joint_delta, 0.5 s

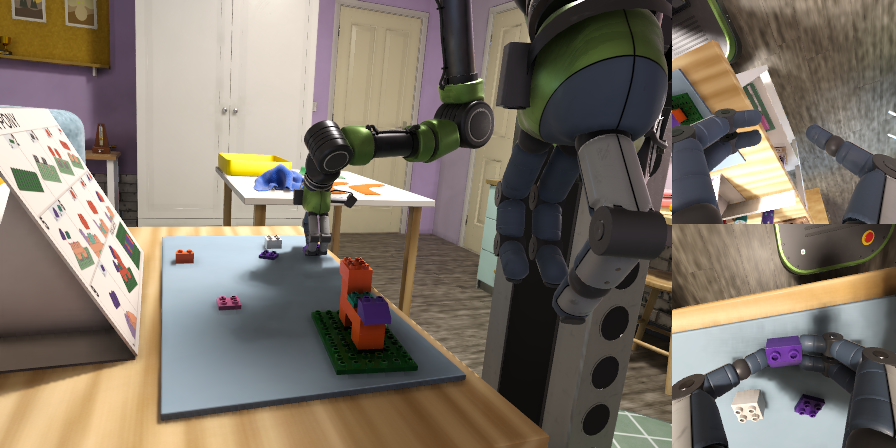R joints -11 -22 109 -39 -97 -75, 323 -246 10, 0 0 -100, 8 100 0, 26, tips 0 -21 128, 12 22 130, -12 22 130. L joints 33 -3 123 -19 -84 -153, 416 470 191, 1 1 -100, 43 90 1, 43, tips 0 31 129, 12 -30 131, -12 -30 130. Torso joints 652. Base. Camera 617 661 278, -35 -91 -21, -94 34 7

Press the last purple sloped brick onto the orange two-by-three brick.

R387505538494464473485t500513493i500489496m500489496 Lt500500500i500500500m500500500 B500500500
